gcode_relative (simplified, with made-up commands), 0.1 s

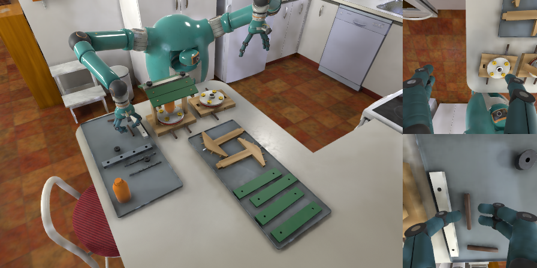R 446 -394 36, -1 1 -100, 17 -98 -1, 26, tips 0 -22 129, 12 21 130, -12 21 130. L 424 257 315, 0 0 -100, 14 -99 0, 126, tips 0 75 145, 12 -74 147, -12 -74 147. Base. Camera 1425 -395 874, -68 26 -69, 36 93 0

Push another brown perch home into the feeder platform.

T1 G91 G1 X0.9 Y-2.2 Z-5.9 A0.0 B0.0 C0.0 S26.5
